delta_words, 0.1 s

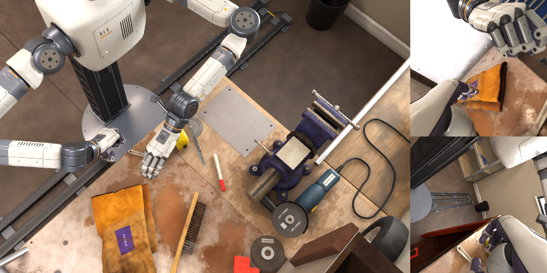R -221 1337 477, 40 91 -6, 23 -4 97, 15, tips 17 26 106, 17 68 108, 7 43 74, -10 40 66, -22 39 60. L -88 1328 431, -4 94 -35, 62 30 72, 96, tips 15 12 123, 21 -104 125, 4 -106 125, -12 -107 121, -28 -102 104. Base. Camera 2329, 5 93 37, 100 -5 0

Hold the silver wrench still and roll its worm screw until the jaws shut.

R right 39 down 27 away 13 tipaway 0 open 1t500500501i500500500m500500499l500499500 L away 1 tipaway 0t500500500i500498500m500501500r500501501l499497498
